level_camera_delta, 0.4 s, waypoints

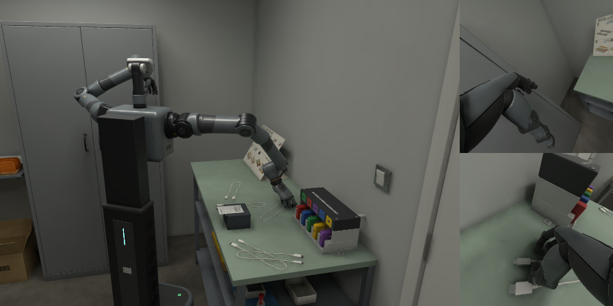R 322 806 1634, 21 94 27, 45 15 -88, 9, tips 17 29 108, 26 65 111, 6 44 75, -13 40 67. L -494 283 2111, 0 100 0, -28 0 -96, 96, tips 17 13 122, 29 -106 123, 6 -107 125, -18 -107 121. Base. Camera 1668, 0 30 95, 100 -1 0

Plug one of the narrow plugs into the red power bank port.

R500502501500500501492t500504500i499489498m500500499r500500499 L501500500 B500500500
